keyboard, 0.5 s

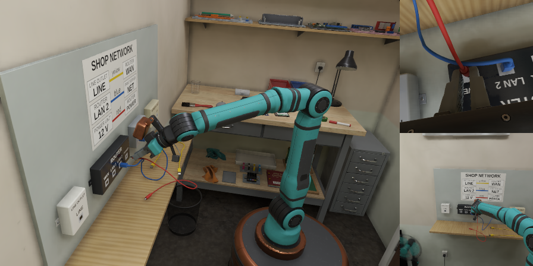R -199 566 918, -76 64 12, -15 0 -99, 11. Camera 713, 3 44 90, 100 -7 0

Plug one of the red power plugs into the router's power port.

> a8 f1 w1 x10
